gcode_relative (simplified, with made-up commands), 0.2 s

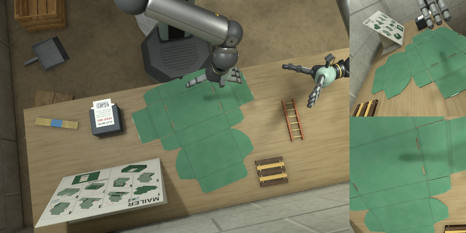R 549 24 1040, 0 0 -100, 0 100 0, 126, tips 0 -102 125, 23 101 129, 0 101 129, -23 101 129. L 625 310 1079, 8 -99 -11, -85 -1 -53, 126, tips 0 102 125, 23 -102 129, 0 -102 129, -23 -102 129. Base. Camera 846 -193 2009, -19 4 -98, 19 98 0

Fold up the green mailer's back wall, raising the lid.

T2 G91 G1 X2.5 Y-1.3 Z1.8 A-0.2 B1.2 C0.0 S126.1
